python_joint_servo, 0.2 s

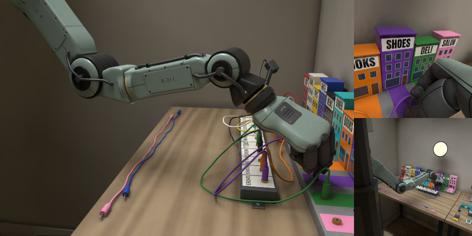R joints 57 35 68 3 -57 35, 540 -627 56, 46 1 -89, 11 -99 4, 0, tips 19 43 149, 24 66 150, 8 54 76, -13 51 67. Torso joints 541. Base. Camera 12 -1022 330, 46 84 -28, 88 -48 -1
arm.servo_j([1.003, 0.613, 1.188, 0.057, -0.989, 0.603])
arm.gripper.move(0.000)
arm.move_thumb(0.019, 0.043, 0.149)
arm.move_index(0.024, 0.066, 0.150)
arm.move_middle(0.008, 0.054, 0.076)
arm.move_ring(-0.013, 0.051, 0.067)
torso.move(0.541)
base.move(0.000, 0.000, 0.000)

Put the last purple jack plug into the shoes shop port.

arm.servo_j([1.005, 0.614, 1.189, 0.057, -0.995, 0.601])
arm.move_thumb(0.021, 0.050, 0.146)
arm.move_index(0.024, 0.058, 0.147)
arm.move_middle(0.008, 0.053, 0.077)
